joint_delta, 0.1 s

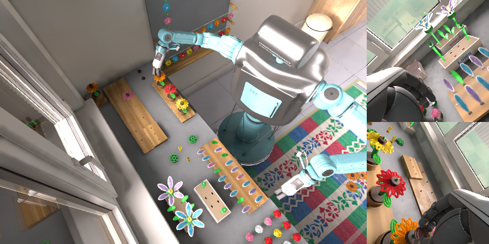R joints -30 40 71 110 79 -82 -44, 271 -600 166, 3 -15 -99, 97 22 0, 20, tips 15 28 125, 24 62 126, 6 64 125. L joints 78 81 -71 128 63 -58 39, 471 312 202, 0 0 -100, -97 25 0, 28, tips 15 -25 124, 24 -68 126, 6 -68 125. Torso joints 228. Base. Camera 880 120 1248, -35 -31 -88, -62 78 -3

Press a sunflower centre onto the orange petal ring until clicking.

R502495492499496507496485t502507499i500496499m500498499 L500500500500500500500499t500501500i500500500m500500500 B500500500
